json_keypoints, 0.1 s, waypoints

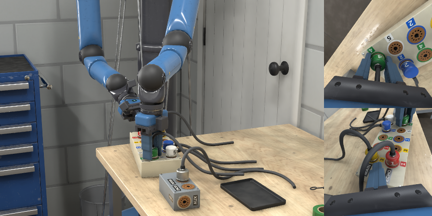R 430 174 70, 49 71 -50, 83 -56 1, 0. L 643 272 67, 1 1 -100, -96 27 -1, 35. Camera 2011 809 608, -90 -33 -27, -35 94 0
{"right": {"points": [371.5, 88.0, 130.3, 421.6, 179.4, 69.9, 438.2, 168.2, 70.1]}, "left": {"points": [641.4, 271.1, 186.7, 616.3, 279.3, 66.5, 668.8, 264.4, 66.9]}}

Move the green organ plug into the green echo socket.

{"right": {"points": [369.5, 88.7, 111.2, 416.8, 177.1, 44.4, 434.3, 165.2, 44.4]}, "left": {"points": [643.4, 272.6, 184.4, 617.2, 280.9, 64.2, 671.5, 265.6, 64.6]}}
